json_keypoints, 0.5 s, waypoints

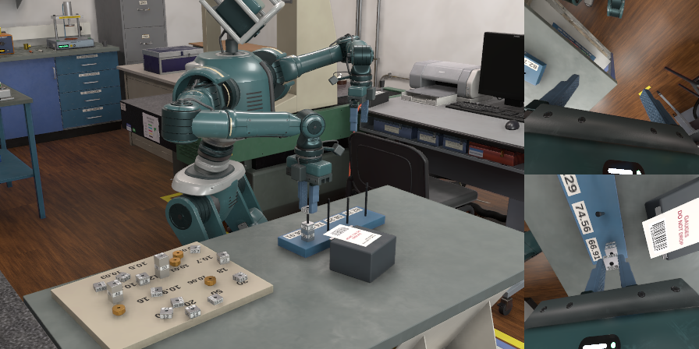R 397 -335 117, 0 0 -100, 91 -41 0, 23. L 381 169 209, 0 0 -100, 0 100 0, 110. Base. Camera 879 -1665 678, -39 86 -32, 91 41 -1
{"right": {"points": [397.8, -334.5, 237.0, 377.5, -325.5, 117.0, 416.9, -343.5, 116.9]}, "left": {"points": [380.9, 168.9, 329.3, 380.8, 233.9, 209.3, 381.0, 103.9, 209.3]}, "base": [0.0, 0.0, 0.000]}

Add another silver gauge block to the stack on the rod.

{"right": {"points": [397.8, -334.6, 207.0, 379.5, -326.5, 87.1, 414.8, -342.6, 86.9]}, "left": {"points": [380.9, 168.8, 329.3, 380.9, 233.8, 209.3, 381.1, 103.8, 209.2]}, "base": [-0.1, -0.1, 0.000]}
